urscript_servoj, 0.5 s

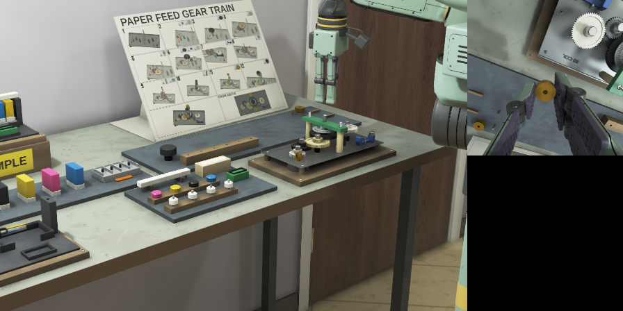R joints 70 105 -71 111 -70 101 -157, 645 -89 112, 1 -1 -100, -37 93 -1, 23. Torso joints 553. Base. Camera -505 1156 570, 72 -61 -34, -64 -77 1
servoj([1.2287, 1.8345, -1.2467, 1.9408, -1.2136, 1.7643, -2.7339])
rq_move(206)
set_torso([0.553])
set_base([0.000, 0.000, 0.0000])

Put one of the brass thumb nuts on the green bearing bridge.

servoj([1.2522, 1.8549, -1.0814, 2.2061, -1.0392, 1.7675, -2.6741])
rq_move(254)
